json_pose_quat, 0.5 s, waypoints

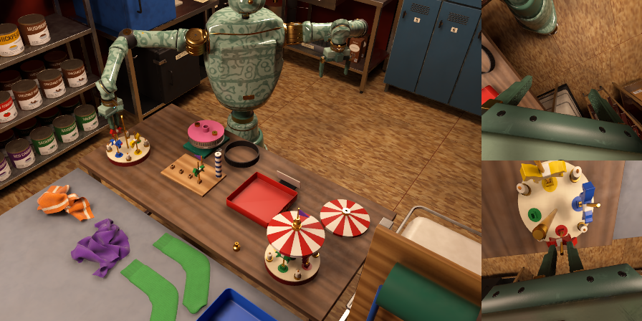R 259 -665 142, -1 -1 -100, 72 -69 0, 21. L 327 357 342, 0 0 -100, 0 100 0, 110. Base. Camera 1998 -425 1352, -74 15 -65, 20 98 1
{"right": {"position": [0.259, -0.665, 0.142], "rotation": [0.005, 0.919, 0.394, -0.006], "gripper": 0.021}, "left": {"position": [0.327, 0.357, 0.342], "rotation": [0.000, 0.000, -1.000, 0.000], "gripper": 0.110}, "base": [0.000, 0.000, 0.000]}

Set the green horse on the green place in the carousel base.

{"right": {"position": [0.260, -0.664, 0.165], "rotation": [0.005, 0.919, 0.394, -0.005]}, "left": {"position": [0.327, 0.358, 0.341]}, "base": [-0.001, 0.000, -0.001]}
